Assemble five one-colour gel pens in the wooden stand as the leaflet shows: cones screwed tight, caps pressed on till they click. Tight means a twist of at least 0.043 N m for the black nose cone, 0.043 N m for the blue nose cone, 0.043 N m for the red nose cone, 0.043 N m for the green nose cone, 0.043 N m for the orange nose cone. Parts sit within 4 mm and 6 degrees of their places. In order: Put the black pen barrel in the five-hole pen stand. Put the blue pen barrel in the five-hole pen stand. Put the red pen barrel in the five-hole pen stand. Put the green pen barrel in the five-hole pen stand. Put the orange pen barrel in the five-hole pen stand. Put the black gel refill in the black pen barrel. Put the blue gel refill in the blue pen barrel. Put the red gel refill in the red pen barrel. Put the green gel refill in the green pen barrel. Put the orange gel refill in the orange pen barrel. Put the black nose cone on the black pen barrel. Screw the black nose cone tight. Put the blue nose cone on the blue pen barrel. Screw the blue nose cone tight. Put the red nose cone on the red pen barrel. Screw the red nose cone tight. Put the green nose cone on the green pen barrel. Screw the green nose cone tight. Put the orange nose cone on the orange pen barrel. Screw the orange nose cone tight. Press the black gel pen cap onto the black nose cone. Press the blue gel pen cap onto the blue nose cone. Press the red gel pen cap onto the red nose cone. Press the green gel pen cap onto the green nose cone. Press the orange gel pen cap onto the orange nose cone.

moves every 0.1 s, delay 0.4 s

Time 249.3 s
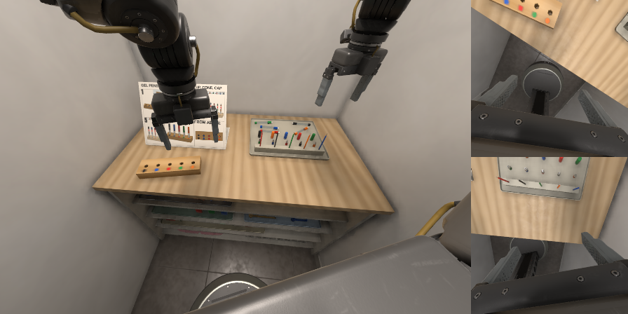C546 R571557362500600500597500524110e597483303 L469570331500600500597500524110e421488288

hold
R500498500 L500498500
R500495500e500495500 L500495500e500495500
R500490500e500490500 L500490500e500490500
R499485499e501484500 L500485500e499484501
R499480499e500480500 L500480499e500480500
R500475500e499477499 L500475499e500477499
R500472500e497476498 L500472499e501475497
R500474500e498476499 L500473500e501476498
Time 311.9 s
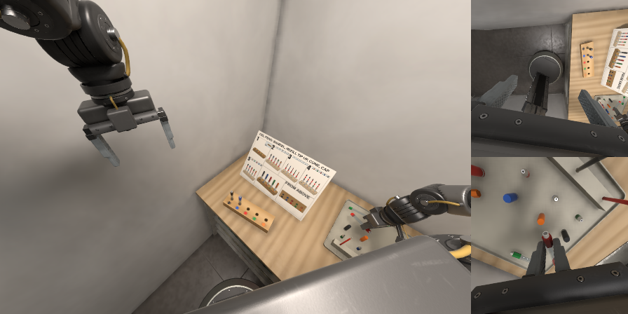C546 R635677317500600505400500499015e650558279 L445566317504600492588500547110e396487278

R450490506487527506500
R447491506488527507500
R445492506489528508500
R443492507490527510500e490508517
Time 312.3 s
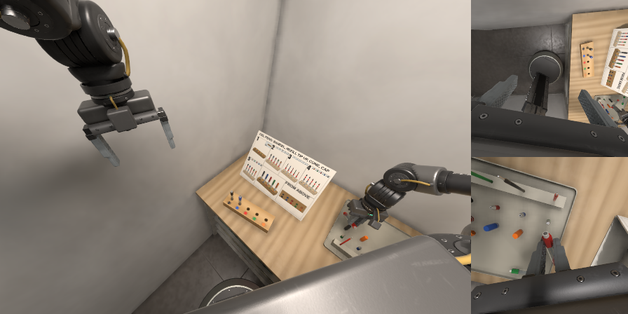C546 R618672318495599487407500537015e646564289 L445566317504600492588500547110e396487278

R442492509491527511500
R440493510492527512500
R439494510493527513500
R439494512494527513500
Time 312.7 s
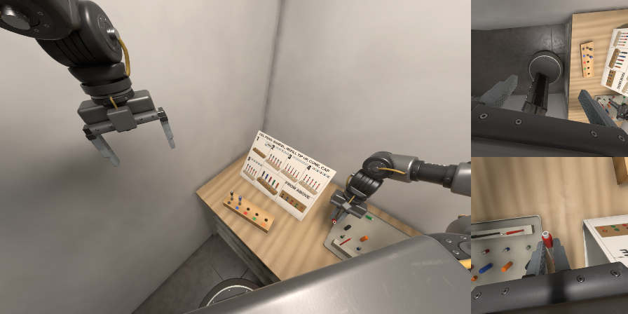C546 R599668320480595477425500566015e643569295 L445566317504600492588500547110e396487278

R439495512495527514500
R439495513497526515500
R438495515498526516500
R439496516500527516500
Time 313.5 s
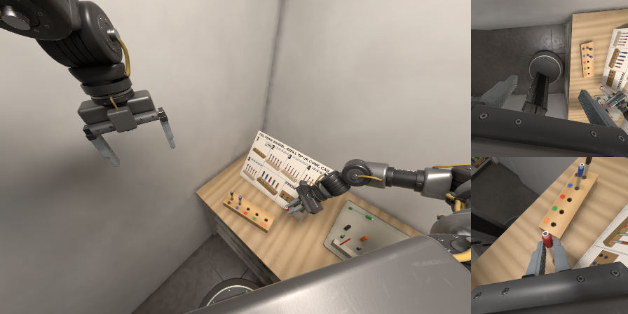C546 R547664331433574495494500600015e636582300 L445566317504600492588500547110e396487278

R456506518507526515500e475552488
R469511514506523513500
R482513510505518509500
R493511505504511504500
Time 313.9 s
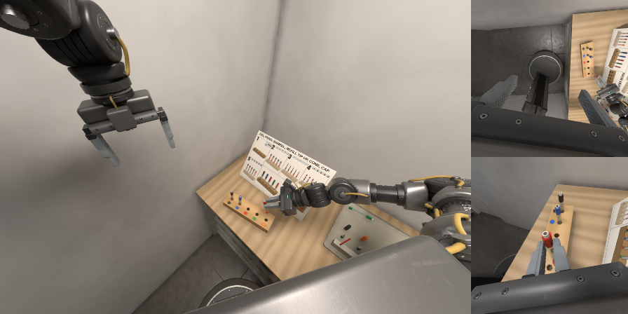C546 R524663338422558524529500596015e630596300 L445566317504600492588500547110e396487278

hold
hold
R501500500500500500500
hold
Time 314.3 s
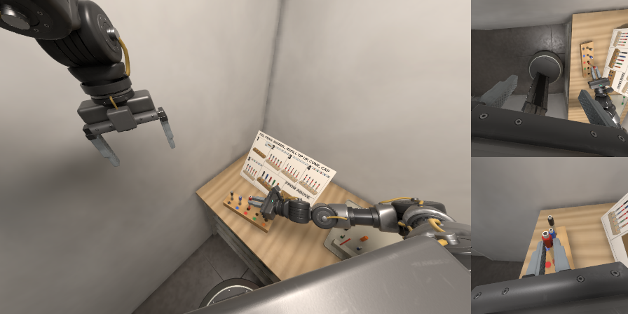C546 R513667343424543549555501584015e621612294 L445566317504600492588500547110e396487278

hold
R500502499
R500504500
R500506500
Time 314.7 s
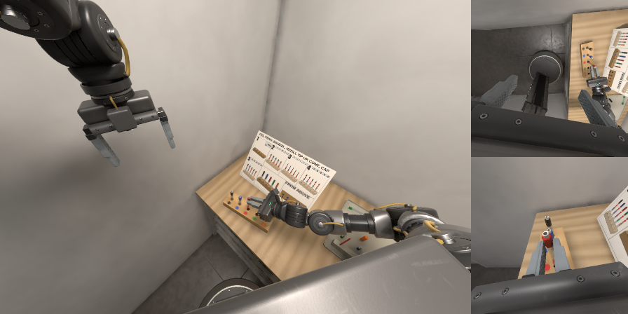C546 R513668343425542551556500583015e621613294 L445566317504600492588500547110e396487278

R500506500
R500505499
R500504499
R500504500
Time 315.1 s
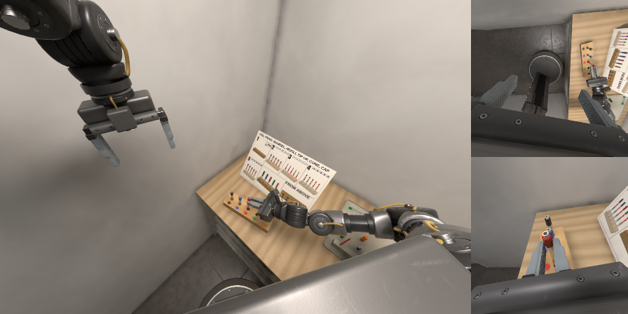C546 R513669343425542551556500583015e621613294 L445566317504600492588500547110e396487278

R500504500
R500504500
R500506500
R500508500
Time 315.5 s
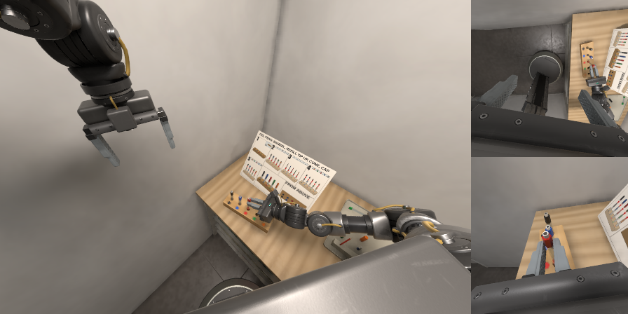C546 R513671343425542551556500583015e620614293 L445566317504600492588500547110e396487278

R499507500
R499505500
R500505500
R500505500
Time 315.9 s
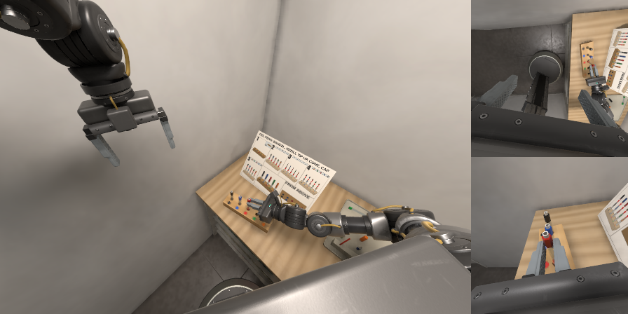C546 R513672343425542551556500583015e620615293 L445566317504600492588500547110e396487279

R500505500
R500506500
R500506500
R500506500
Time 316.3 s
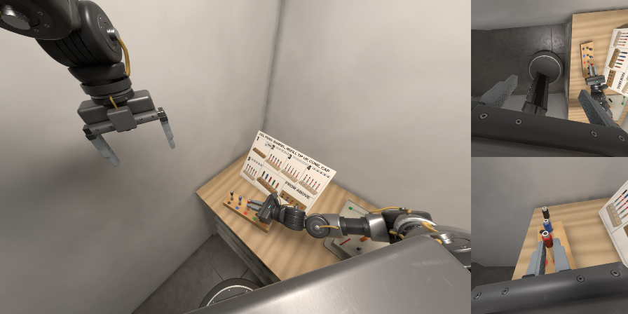C546 R513675343425542551556500583015e619616292 L445566317504600492588500547110e396487278

R500505500
hold
hold
hold
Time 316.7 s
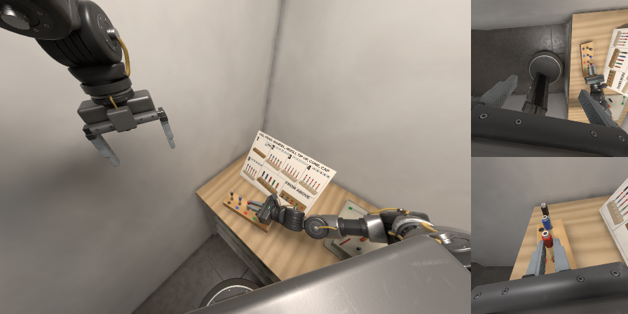C546 R513677343425542551556500583015e618617292 L445566317504600492588500547110e396487278

R499500500500500500515
R500500500500500500513
hold
R500500500
hold
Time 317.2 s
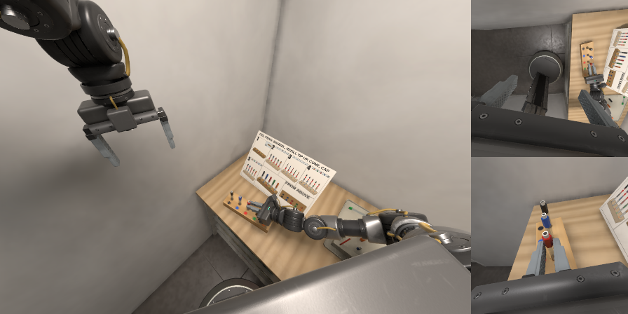C546 R513678343425542551556500583015e617618292 L445566317504600492588500547110e396487278

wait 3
R508495494
R518490487500498499500
R528488481497491495500
R534488478495482490500
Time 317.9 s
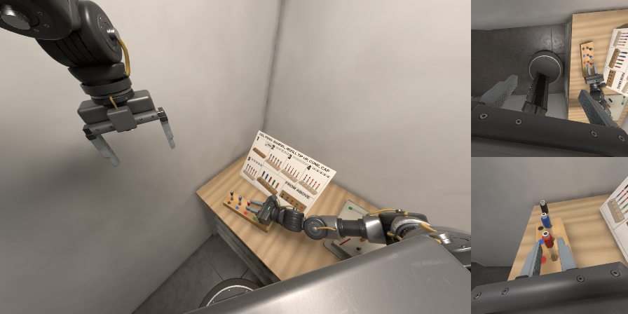C546 R513678343425542551556500583028e617618292 L445566317504600492588500547110e396487278

R540489479494477487500
R545491479494475485500
R547493481495474485500
R550494483496474484504
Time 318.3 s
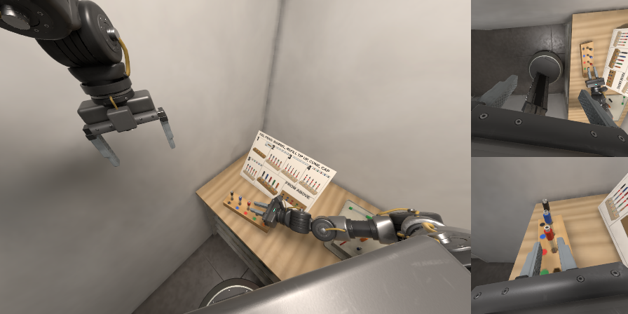C546 R521675338423547544550499587028e627607292 L445566317504600492588500547110e396487279

R552496486498474484500
R554497488499473484500
R554498490501473484497
R555499492502473485500
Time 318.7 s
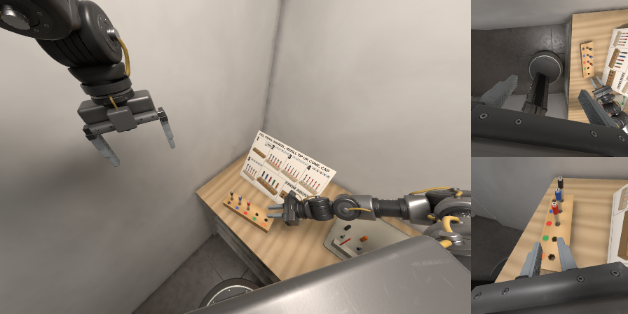C546 R539671329425564514517499598028e637587296 L445566317504600492588500547110e396487278

R556500495503473485500e501483507
R555500497504473486500e500486507
R554501499506473487500e500488505
R556503500507473487500
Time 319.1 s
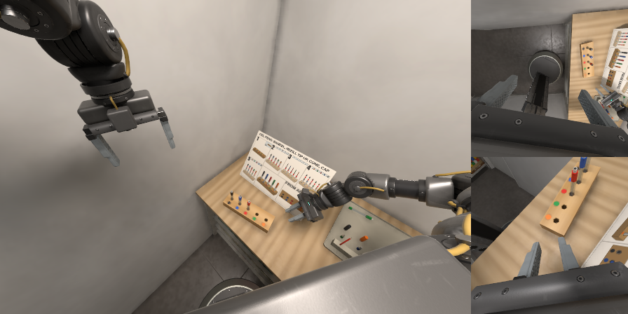C546 R560670324441580490481498598031e639577297 L445566317504600492588500547110e396487278

R555503502508473488500
R554503504509472489505
R553504505510472490500
R552505506510473491503
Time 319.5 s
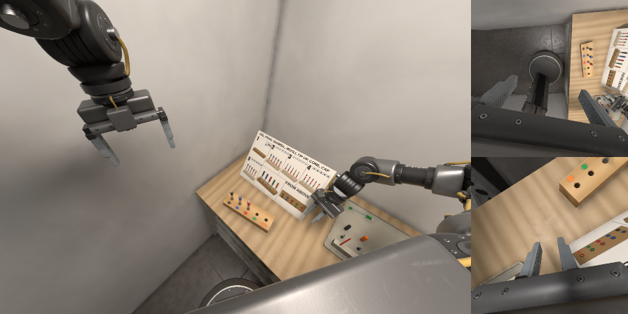C546 R582671323462590478446499584029e640572299 L445566317504600492588500547110e396487278

R551505507511473493500
R550505508511472494500
R549505509512472495500
R546506509512473496500
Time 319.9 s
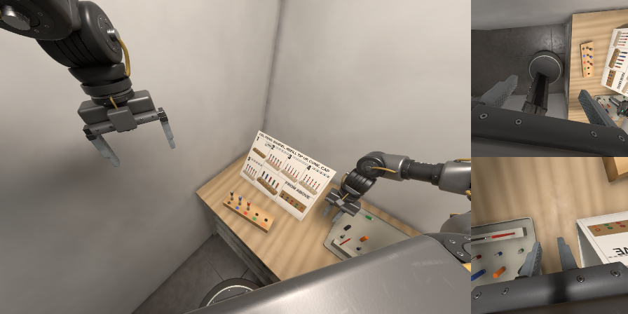C546 R604672324484597480419499558034e642569296 L445566317504600492588500547110e396487278

R544506509512473498500
R542506509512473499500
R540506509513472500500
R538506509513472501500
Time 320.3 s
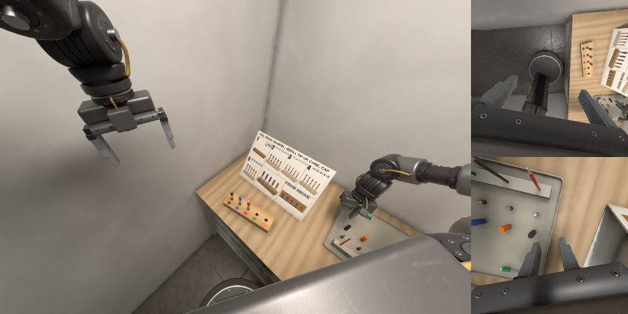C546 R624674328497600492403499523032e645565290 L445566317504600492588500547110e396487278

R535507509512472503500
R534508509512472504500
R530509508511473505500
R528510506511472506500
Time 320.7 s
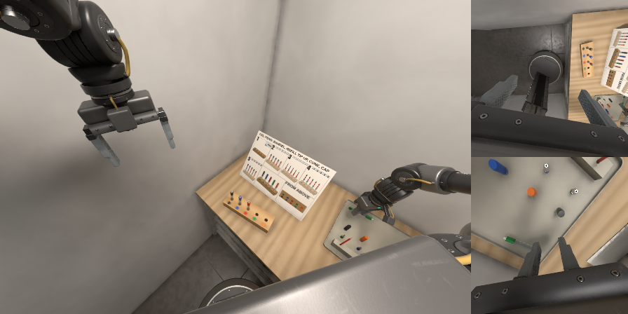C546 R639677331499600506401500489032e648563285 L445566317504600492588500547110e396487278

R524512505511473507500
R521513504510474508500
R513514503508478507500
R507514501506483506500
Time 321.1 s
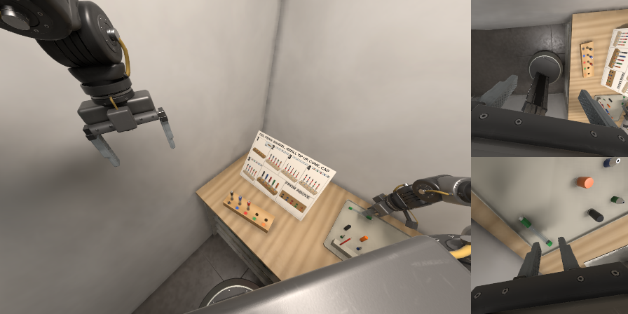C546 R653680334489597519412500452032e648563283 L445566317504600492588500547110e396487278

R501509500503491504500
hold
hold
hold
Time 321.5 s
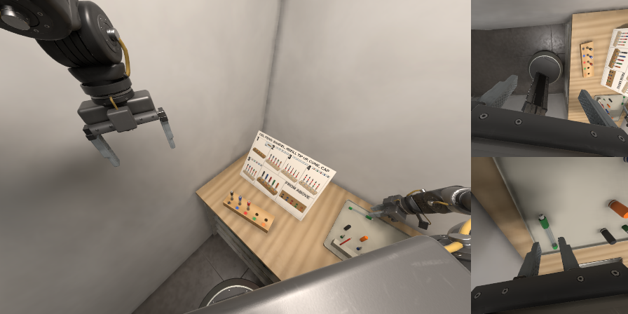C546 R662686336469592525438500422032e644577288 L445566317504600492588500547110e396487278

hold
R501512500500501500500
R501523500500502500500
R499525500
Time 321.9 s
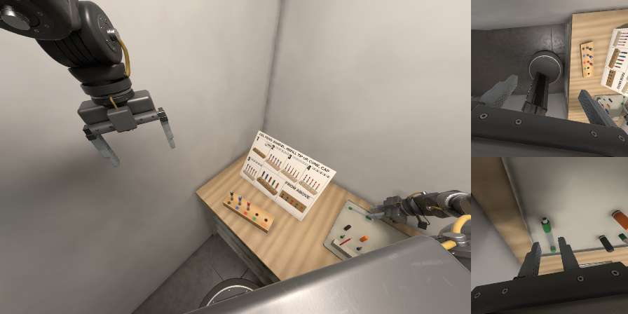C546 R662688336465590525442500419032e643579288 L445566317504600492588500547110e396487278

R501516500500501499500
R500508500
hold
hold
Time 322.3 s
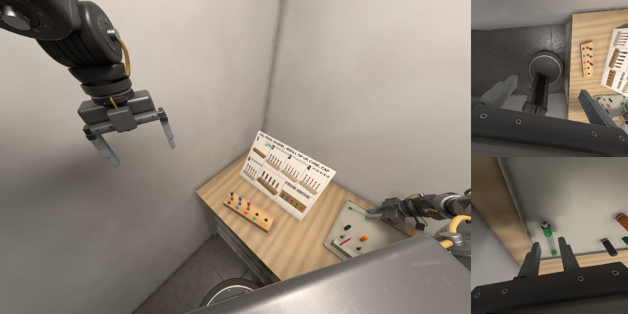C546 R662693336465590525440500420032e640588289 L445566317504600492588500547110e396487278

R500500500500500500477
R500500500
hold
hold
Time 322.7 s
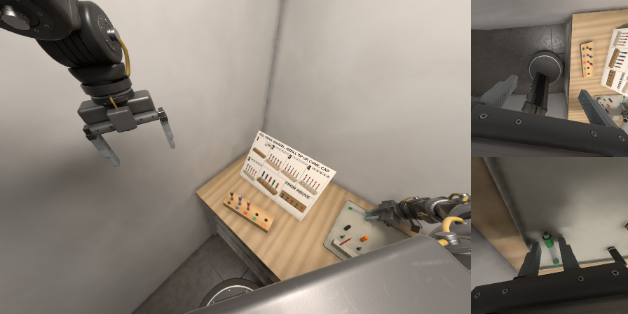C546 R662697336466591525440500420032e639590289 L445566317504600492588500547110e396487278

hold
hold
hold
R500500500500500500504
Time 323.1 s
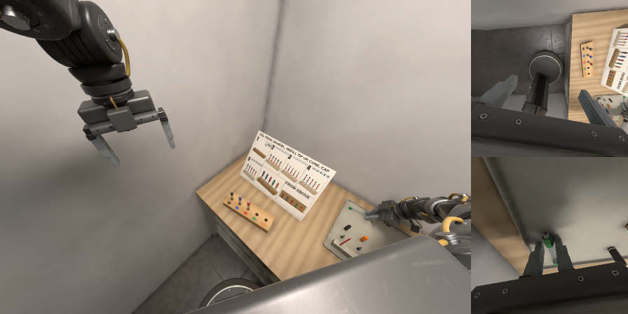C546 R662697336466591525440500420015e639590289 L445566317504600492588500547110e396487278

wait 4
R500496500
R499491500500502500500
R498486499498509497500
R495483497495517494500
R488481494492523493500
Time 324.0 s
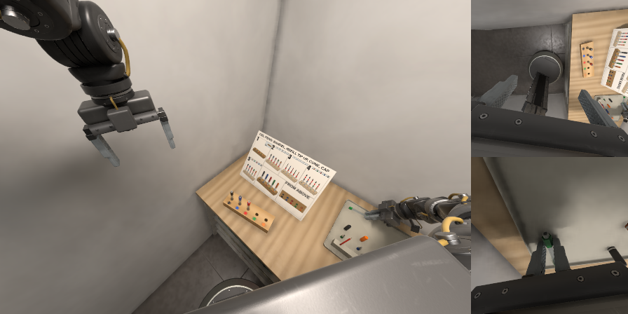C546 R662696336466591525440500420015e639590289 L445566317504600492588500547110e396487278

R481481492491526493500
R476482491490527494500
R473483490489527494500
R469485490489527495500
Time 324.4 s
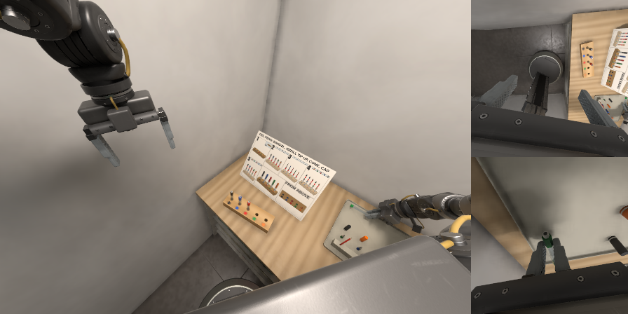C546 R660690335478594526425500434015e645574286 L445566317504600492588500547110e396487278

R466486490488527497500
R463487490488527498500
R461487490487527499500
R458487490487527500500
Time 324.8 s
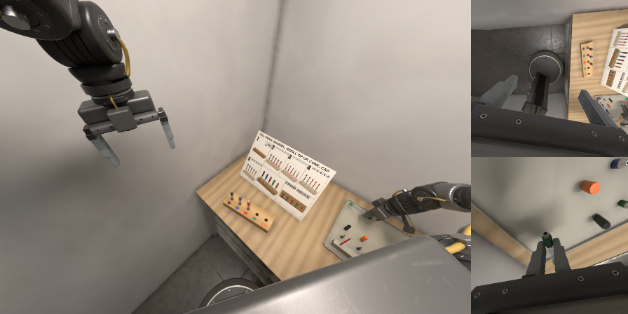C546 R649683331495598517405501467015e648564283 L445566317504600492588500547110e396487278

R456488491487527501500
R452488492487528503500
R451489493486527504500e490510521
R449489493486527505500e489509522
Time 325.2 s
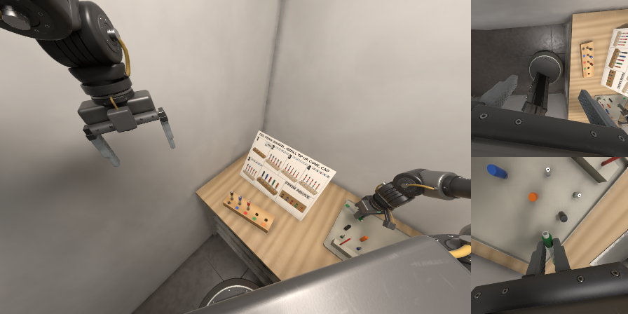C546 R634678327500600502400500505015e647564285 L445566317504600492588500547110e396487278

R447490495487527506500
R445490494488527508500
R445490496489527509500
R444490498489527510500
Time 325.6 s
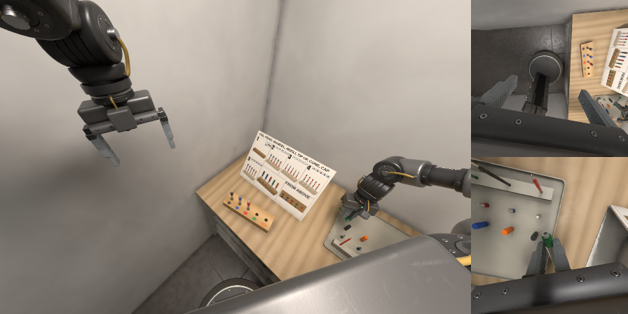C546 R615672324493599485409500542015e644567293 L445566317504600492588500547110e396487278

R443491499490527512500
R442491501491526513500
R443491502492526513500
R443492505494527514500
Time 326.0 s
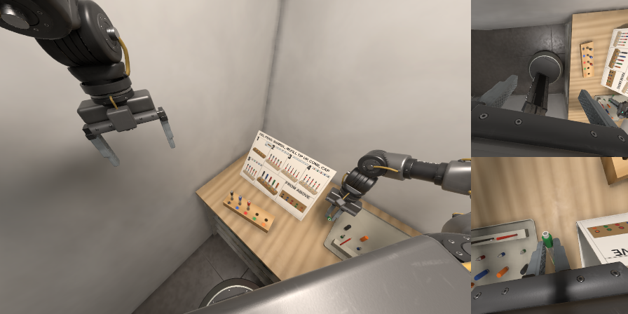C546 R593668323475594476431500573015e641571298 L445566317504600492588500547110e396487278

R444493506495527515500
R445494508497526515500
R446494509498526515500e499511496
R448495511499527516500e498514496
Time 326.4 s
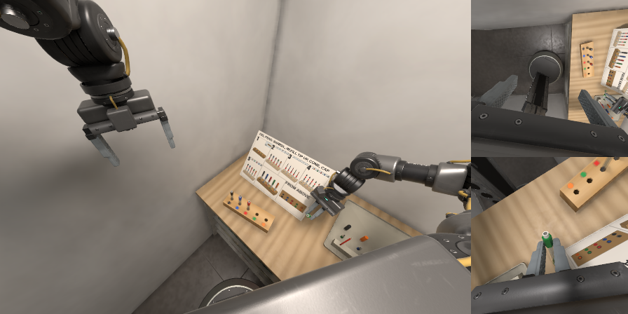C546 R569665324450584480463500593015e640574298 L445566317504600492588500547110e396487278

R450496512501527516500
R453499513503527516500
R456501514504527516500
R461504515505526515500
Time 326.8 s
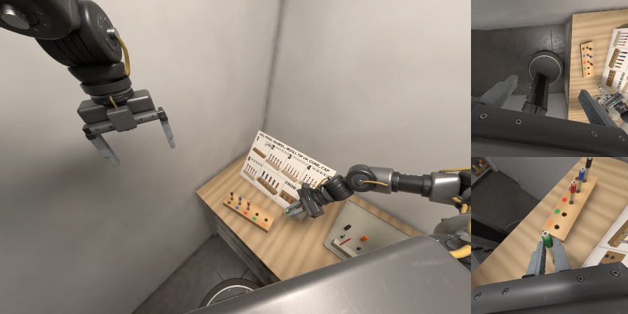C546 R548663327430571498498500600015e639579297 L445566317504600492588500547110e396487278

R468508515506526514500
R478512511506523511500
R489514507505518508500
R496510504504510504500
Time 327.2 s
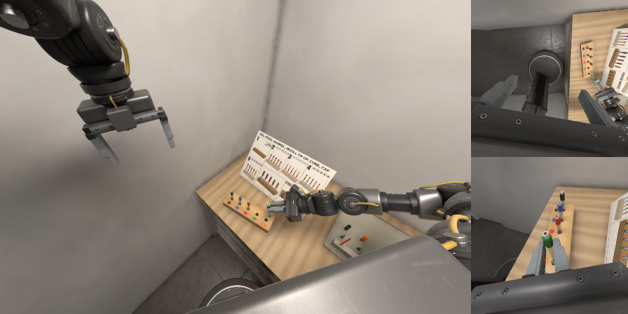C546 R529663333421554528533500594015e635592295 L445566317504600492588500547110e396487278

R500505502502504501500
hold
hold
hold
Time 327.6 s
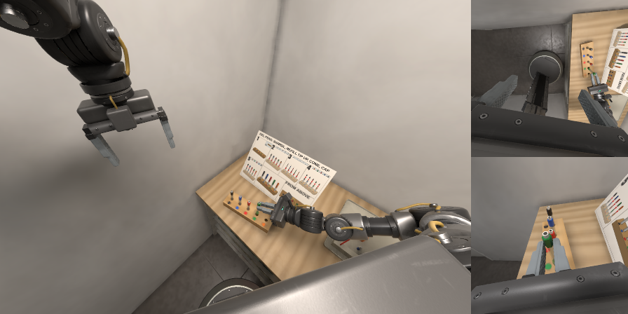C546 R523667336424542550555500583015e629607289 L445566317504600492588500547110e396487278

R500501500
R501504500
R501506500
R501506500
R500505500
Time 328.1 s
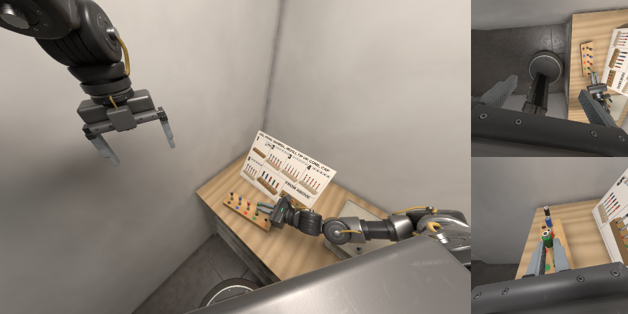C546 R523668336425542551556500583015e629607289 L445566317504600492588500547110e396487278

R499504500
R499503500
R500503500
R500504500
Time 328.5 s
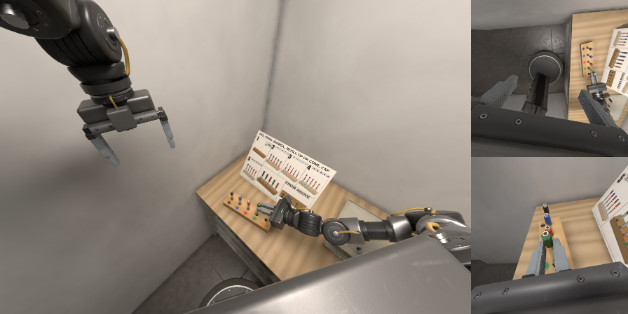C546 R523670336425542551556500583015e628608288 L445566317504600492588500547110e396487278

R500506500
R500507500
R500506500
R500506500
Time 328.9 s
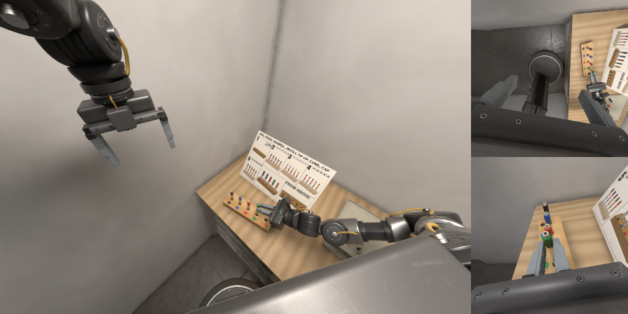C546 R523671336425542551556500583015e628609288 L445566317504600492588500547110e396487278

R500506500
R500505500
R500505500
R500506500
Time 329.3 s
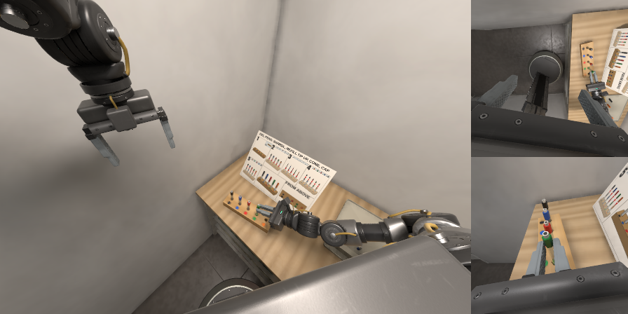C546 R523674336425542551556500583015e627610288 L445566317504600492588500547110e396487278

R500506500
R500506500
R500505500
R500503500
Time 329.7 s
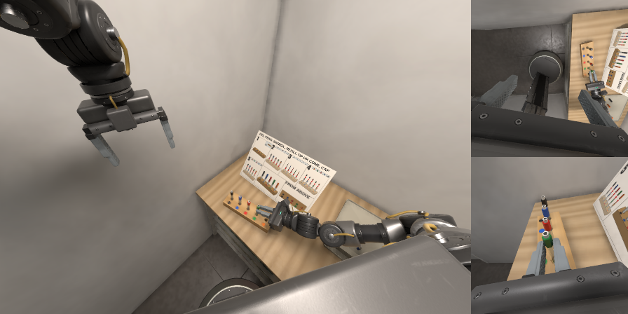C546 R523676336425542551556500583015e626612288 L445566317504600492588500547110e396487278

hold
hold
R500501500500500500514
hold
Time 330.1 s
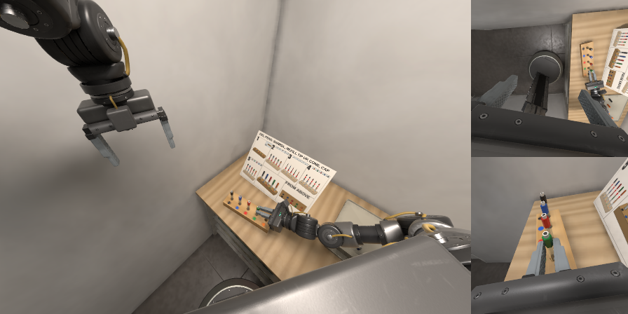C546 R523678336425542551556500583015e625612287 L445566317504600492588500547110e396487278

hold
hold
hold
hold
R508494494
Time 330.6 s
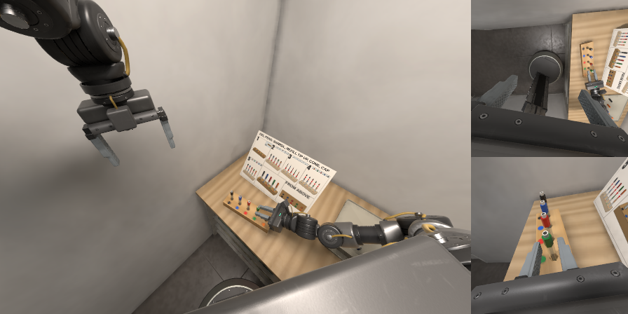C546 R523678336425542551556500583029e625613287 L445566317504600492588500547110e396487278

R518489488499500499500e516482497
R531486486496499494500
R540484488494497490500
R548483491493495488500
R552483492492495488500
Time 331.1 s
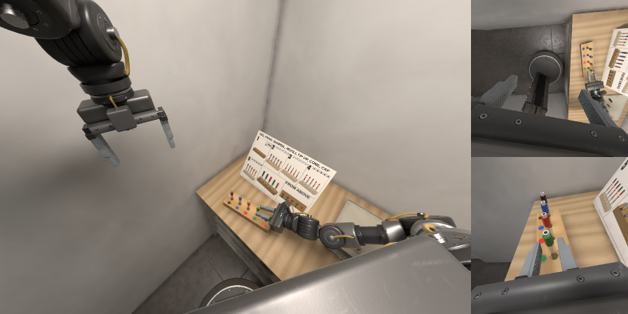C546 R527676334425543550556500583029e628610286 L445566317504600492588500547110e396487278

R554484492493495488500
R555486491493495489503
R556487491494495489500
R557489490494495489500
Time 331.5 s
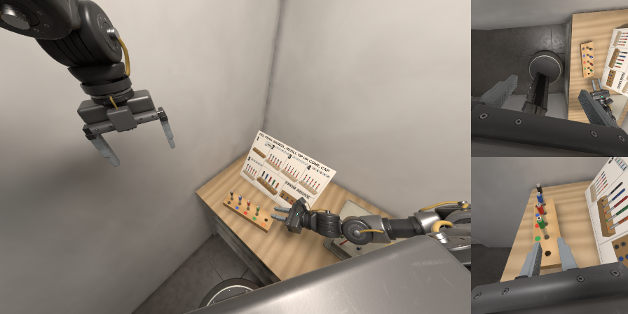C546 R545670330430558542552500586029e640589286 L445566317504600492588500547110e396487278

R557491490494495488500
R558492489494495488495
R557494488494495489500
R557496487495495489500
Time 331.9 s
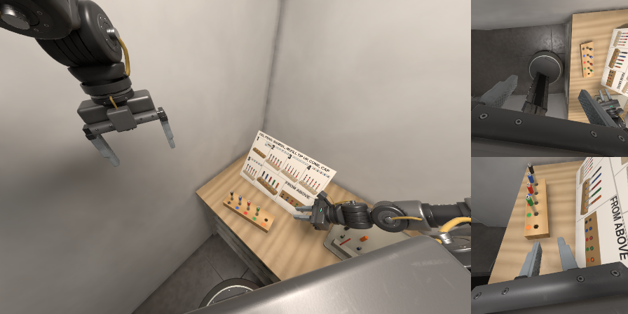C546 R567664326438572532546500589032e648568282 L445566317504600492588500547110e396487278

R558497486495494489500
R557499486496494489500
R557500486496495489500
R558502485496495489500
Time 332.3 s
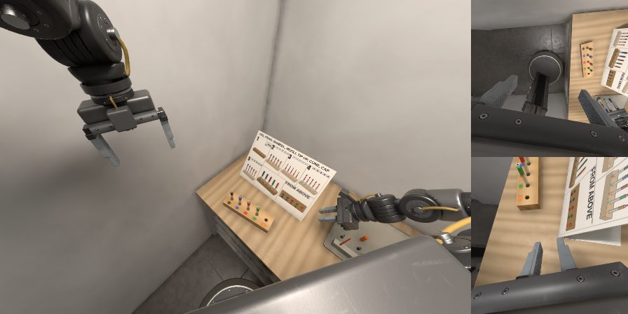C546 R591662321449583522539500592027e650552277 L445566317504600492588500547110e396487278

R558504483496495489503e500489494
R556506483496495489500
R555507483497495490500
R556508483497495490500
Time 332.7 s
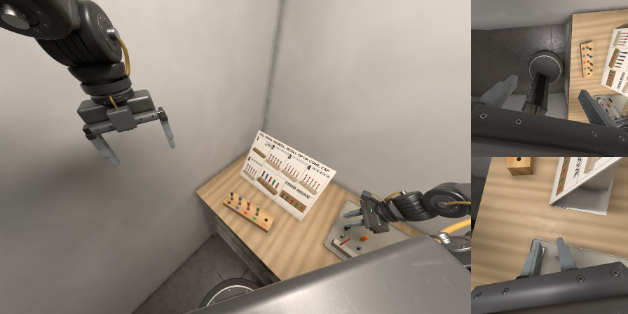C546 R615662315461591514532500595027e651543275 L445566317504600492588500547110e396487278

R556510482498495490495
R555512482498495490500
R554515481498495490500
R553517481498495490500
